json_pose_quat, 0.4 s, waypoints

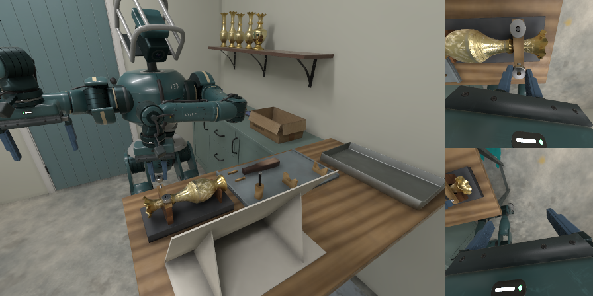R 349 -350 1117, 0 0 -100, 0 -100 0, 110. L 404 -93 986, 0 0 -100, -24 -97 0, 27. Base. Camera 978 -179 1379, -78 42 -46, 47 88 2
{"right": {"position": [0.349, -0.350, 1.117], "rotation": [0.000, -1.000, 0.000, 0.000], "gripper": 0.110}, "left": {"position": [0.404, -0.093, 0.986], "rotation": [0.001, -0.992, 0.123, 0.002], "gripper": 0.027}, "base": [0.000, 0.000, 0.000]}

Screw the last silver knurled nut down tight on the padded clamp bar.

{"right": {"position": [0.349, -0.350, 1.118]}, "left": {"position": [0.404, -0.093, 0.964], "rotation": [-0.001, -0.992, 0.124, 0.003], "gripper": 0.000}, "base": [-0.001, 0.000, 0.000]}
